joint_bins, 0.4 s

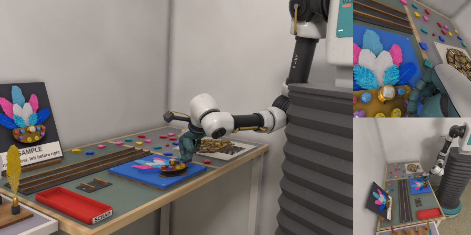R joints -11 12 103 -24 -101 102, 273 -403 42, 1 -1 -100, -23 -97 1, 0, tips 17 40 106, 19 51 108, 6 43 74, -10 40 66, -22 39 59. Torso joints 452. Base. Camera 843 558 391, -48 -86 -18, -88 48 4

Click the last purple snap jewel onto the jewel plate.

132 127 118 131 125 143 1 128 131 127 128 126 126 128 128 124 128 128 125 129 128 125 128 128 128 128
